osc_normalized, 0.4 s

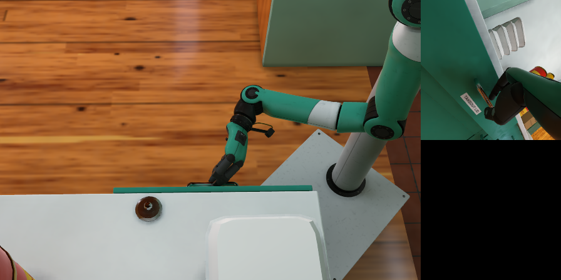R 441 -202 59, 78 -5 -63, 54 55 63, 10, tips 22 37 153, 23 80 154, 9 54 91. Camera 905 208 1295, -38 -35 -85, -69 72 1

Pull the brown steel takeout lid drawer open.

[0.025, 0.025, -0.052, 0.000, 0.000, 0.000, 0.95, -0.003, 0.051, 0.000, 0.007, -0.051, 0.001, 0.000, 0.000, 0.000]
